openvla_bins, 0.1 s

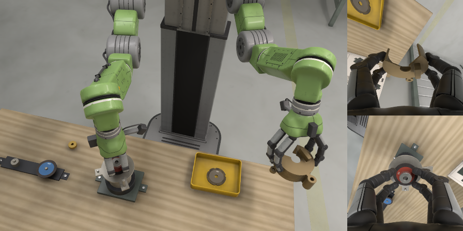R -158 126 816, -4 62 78, 32 75 -58, 34, tips 18 -27 146, 18 23 146, -18 23 146, -18 -24 146. L 312 116 768, 3 87 50, 98 -13 15, 80, tips 19 49 146, 18 -47 147, -18 -47 146, -18 49 147. Base. Camera 859, 3 -62 -78

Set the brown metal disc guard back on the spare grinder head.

128 127 126 128 128 128 92 128 128 128 128 127 128 128 127 128 128 129 128 128 128 128 128 128 128 132 128 128 128 128 128 128 128 128 128 128 128 128 128 128 128
